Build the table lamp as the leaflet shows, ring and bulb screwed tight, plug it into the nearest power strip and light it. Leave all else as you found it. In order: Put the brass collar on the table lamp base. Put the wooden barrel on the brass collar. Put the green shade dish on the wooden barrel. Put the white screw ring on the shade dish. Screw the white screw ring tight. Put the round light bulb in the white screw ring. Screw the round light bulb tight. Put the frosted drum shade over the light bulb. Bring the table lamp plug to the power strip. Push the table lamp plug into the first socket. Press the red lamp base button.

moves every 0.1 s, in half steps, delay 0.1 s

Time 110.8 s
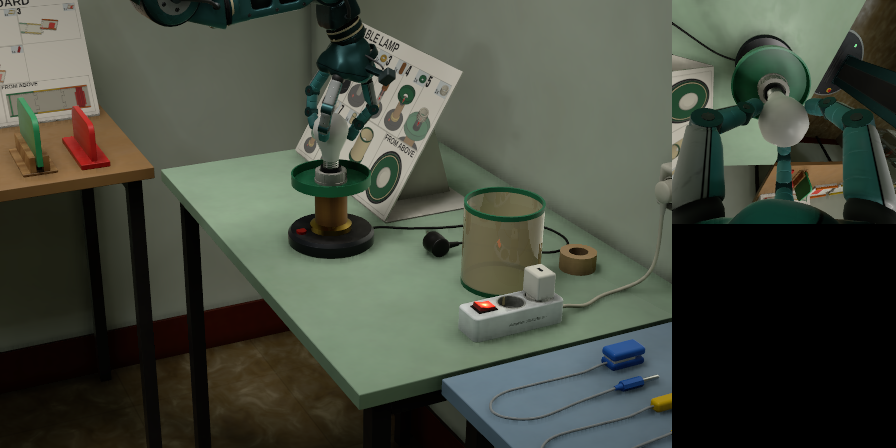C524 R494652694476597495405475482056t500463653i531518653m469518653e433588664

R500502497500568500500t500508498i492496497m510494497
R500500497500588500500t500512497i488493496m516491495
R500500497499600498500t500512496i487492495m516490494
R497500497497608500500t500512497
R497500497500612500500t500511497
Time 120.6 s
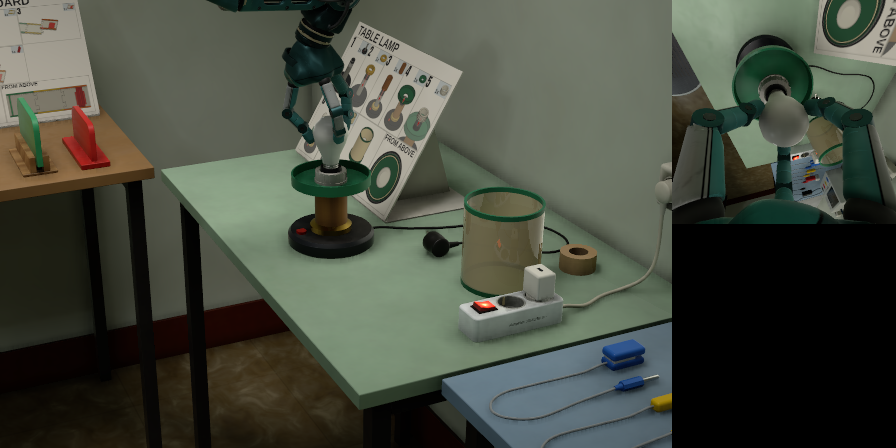C524 R494653694523597490590475464053t500466652i530518652m470517652e438580665

R500502503503612500500
R500502503502614499500
R501502502502614499500
R501502502502614499500
R501502502502614499500
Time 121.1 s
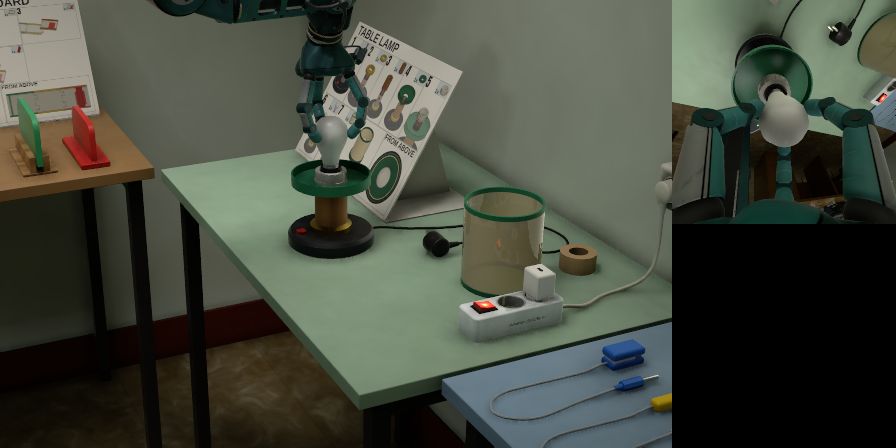C524 R494653694502597475512475404053t500465652i530518652m470517652e436585663

R502502499502612499500
R502502499500612497500
R502502499500598497500
R500502500500574497500
R500502500500544497500
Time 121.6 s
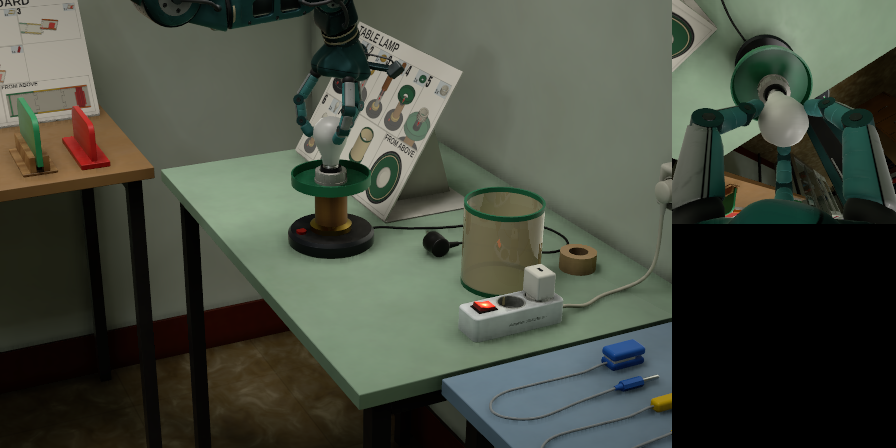C524 R494654694482597483430476433053t500465652i530517652m470517652e433589663

R501502502500518500500
R501500502500504500500
hold
hold
Rt500506498i493496498m507496498
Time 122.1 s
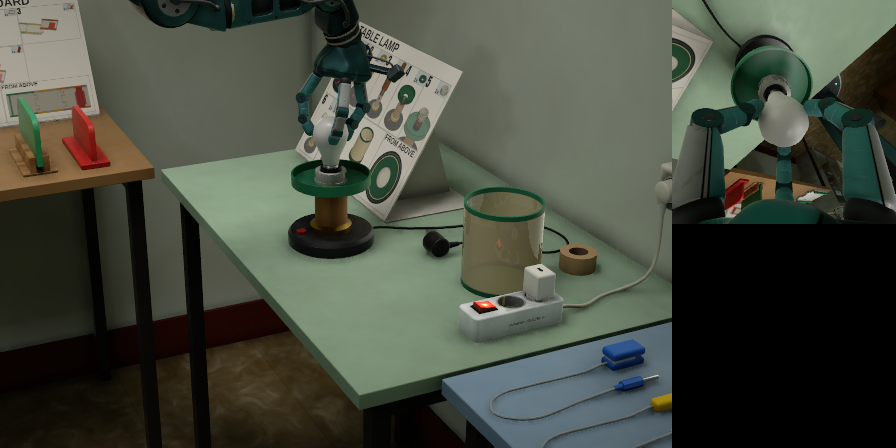C524 R494654694481597485424476439053t500465652i530518652m470517652e433589663

R500498500t500499500i499500500m501500500
Ri501500500m499500500
R498498501500496500500t500499500i501501500m499501500
R500498503499480498500t500498500i502501500m498501500
R500498503499458498500t500498500i502501500m498501500
R497498503500434500500t500496500i503502500m497502500
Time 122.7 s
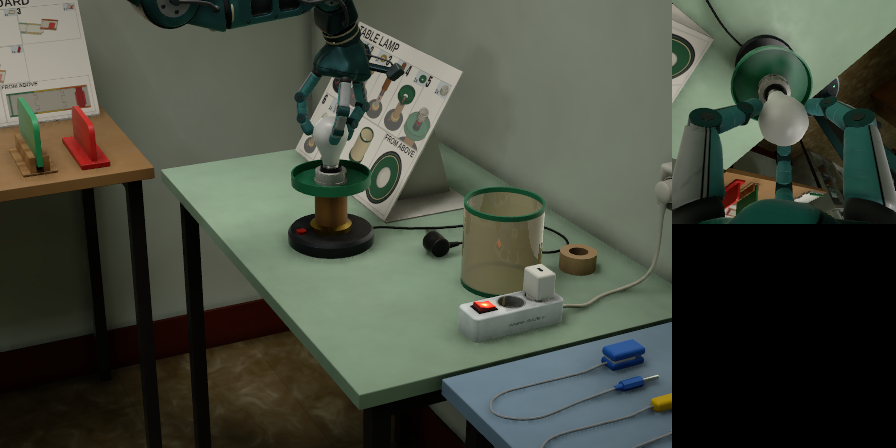C524 R494653695483597482431476431058t500462652i533519652m468518652e433589663

R498498501500416500500t500498500
R498500501500404500500t500498500m498501500
R497500500500396500500
R499500498500392500500m499501500
R499500498498392501500
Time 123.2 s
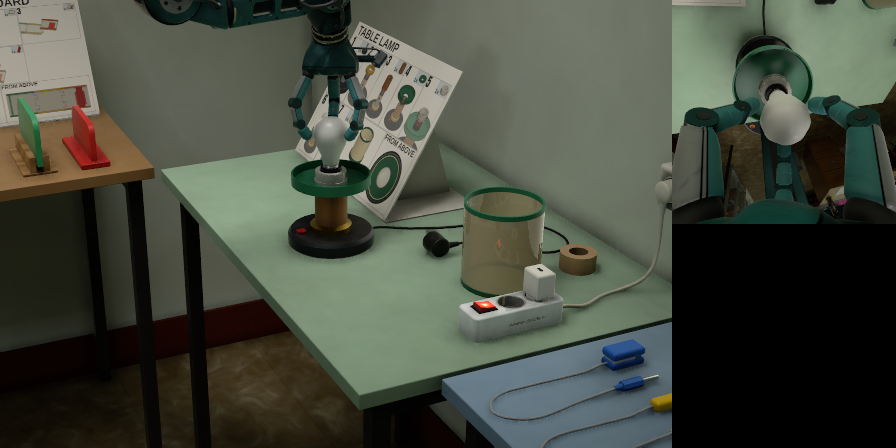C524 R494653695503597475508475403065t500459652i535520652m465520652e435587663

R497498497498392501500
R496498498500392500500
R497500497500392500500
R500500497498392501500
R500500497498394501500
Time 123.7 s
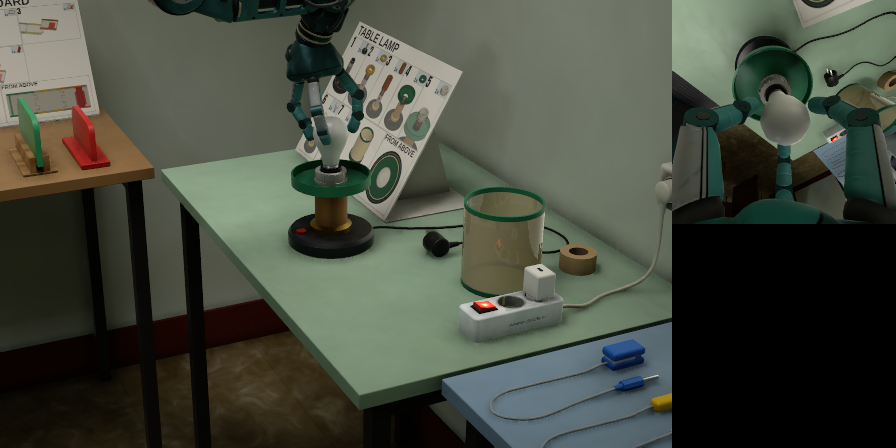C524 R494653694524597489587474458065t500459652i535520652m465520652e437582665

R499500498498394501500
R500500497497392500500
R500500497497392500500
R499498498498392501500
R502498499500392500500
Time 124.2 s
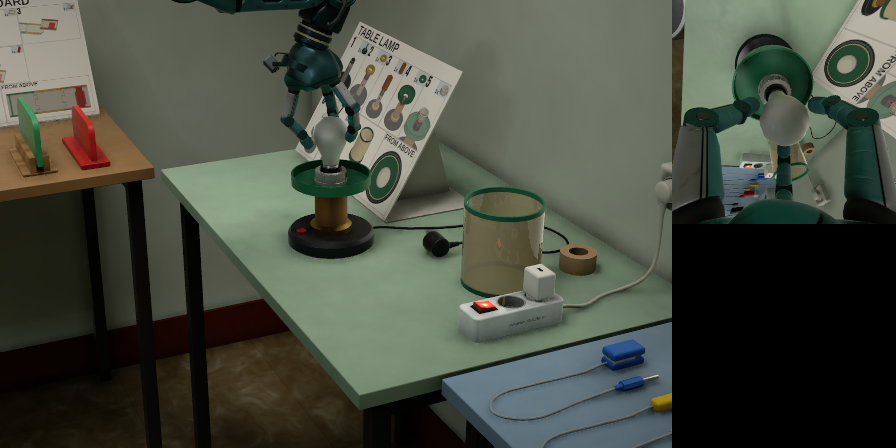C524 R494653694523597511586474544065t500459652i535520652m465520652e438580666

R503500500500392500500
R503502500497392500500
R503500500497392500500
R503500500500392500500
R501500502500392500500
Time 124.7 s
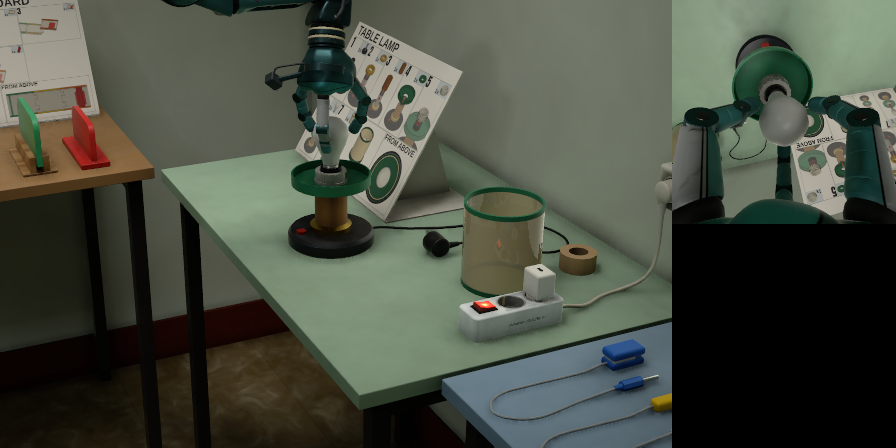C524 R494653694500597525496475597065t500459652i535520652m465520652e436583666

R501500502499392498500
R503500503499392498500
R503500503500392500500
R500500503500392500500
R501500502500398500500
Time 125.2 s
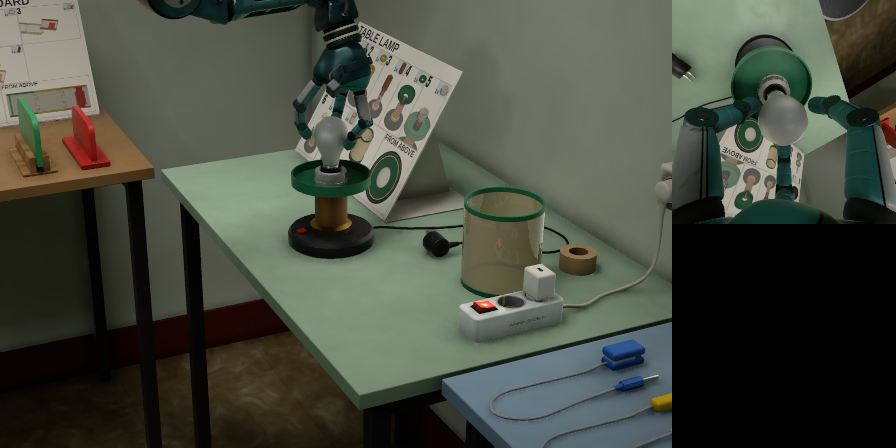C524 R494653695480597514420475555065t500459652i535520652m465520652e434586665

R501500502499418498500
R500500500499442498500
R500502500500470500500
hold
hold
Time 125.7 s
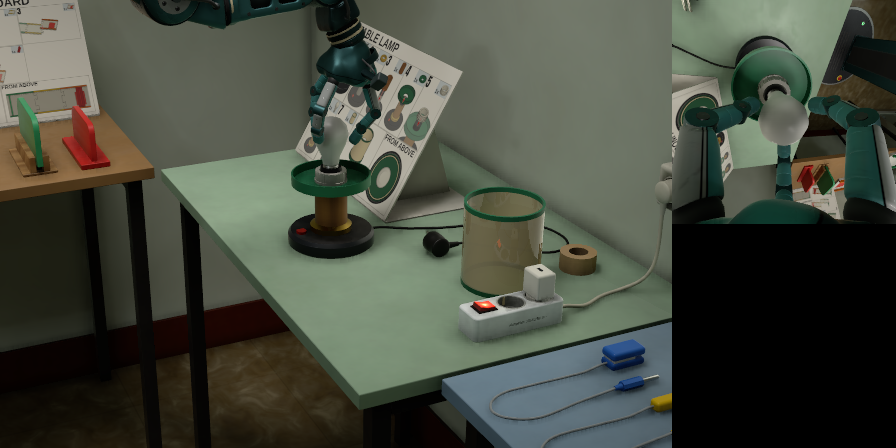C524 R494653695476597498403476494065t500459652i535520652m465520652e433588664

hold
Rt500505500i496498500m504498500
R497500500
R497502500t500505500i496498500m504498500
R499502498500504500500t500505500i496498500m504498500
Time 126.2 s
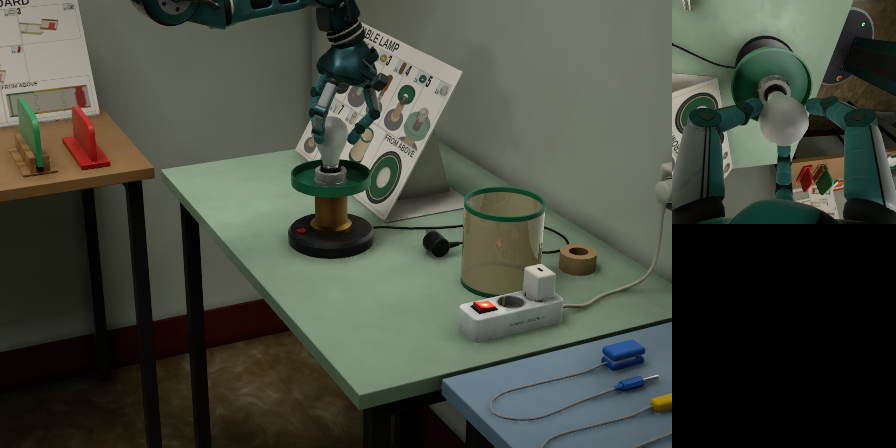C524 R494653694476597498403476494057t500463652i532519652m468518652e433588664

R499502498501520502500t500499500i496498500m504498500
R500502497501540502500t500501500i499500500m501500500
R500502497501564502500t500507498i493496498m507496498
R500500497501582502500t500513496i486492495m514492495
R497500497498594501500t500516495i482489493m519489492
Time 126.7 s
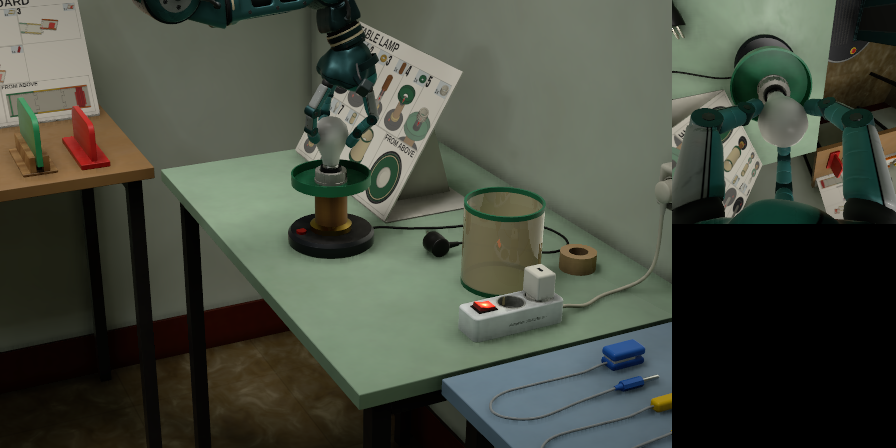C524 R494654694476597509408474530054t500464652i530518652m469518652e433588664

R497500497498602501500m519489493
R497500497500606500500
R497500497500606500500
R496500498498606501500
R496500498498606501500
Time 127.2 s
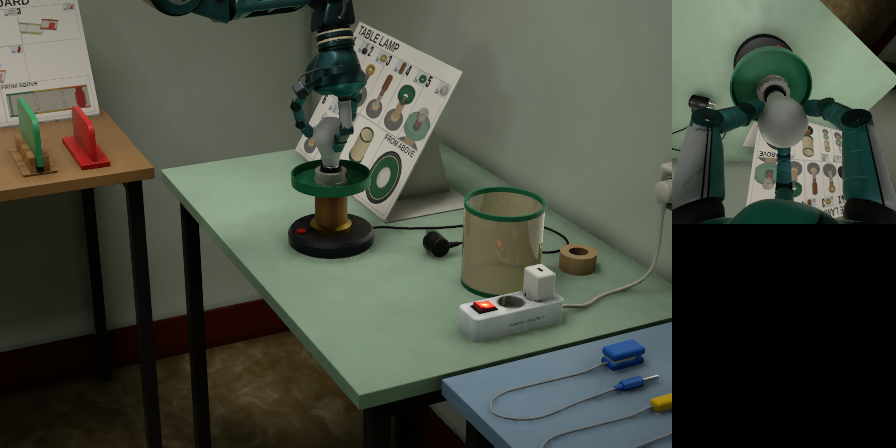C524 R494654694496597526484474595052t500465652i529517652m470517652e436584666

R496500498500604503500
R496500498500604503500
R494500500500606503500
R494500500501606502500
R494500500501606502500
